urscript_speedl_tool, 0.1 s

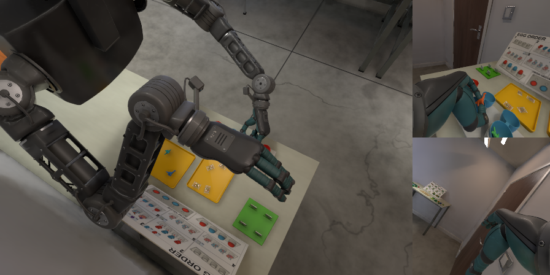R 62 474 162, 43 87 -26, 74 -50 -46, 96, tips 15 -12 123, 21 106 124, 4 106 125, -13 107 122. L 84 930 449, -59 71 -37, -53 0 85, 5, tips 17 -31 106, 18 -59 108, 7 -44 70, -10 -41 63. Base. Camera 995, -6 89 45, 100 7 0

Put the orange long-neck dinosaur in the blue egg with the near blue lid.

speedl(in_tool([0.000, 0.000, 0.000, 0.00, 0.00, 0.00]), a=5) # right
rq_move(0) # right
set_thumb([0.000, 0.000, 0.000]) # right
set_index([0.000, 0.000, 0.000]) # right
set_middle([0.000, 0.000, 0.000]) # right
set_ring([0.000, 0.000, 0.000]) # right
speedl(in_tool([-0.003, 0.000, 0.001, 0.00, 0.00, 0.00]), a=5) # left
rq_move(244) # left
set_thumb([0.000, 0.000, 0.000]) # left
set_index([-0.003, -0.019, 0.008]) # left
set_middle([0.000, 0.000, 0.000]) # left
set_ring([0.000, 0.000, 0.000]) # left
set_base([0.000, 0.000, 0.00])
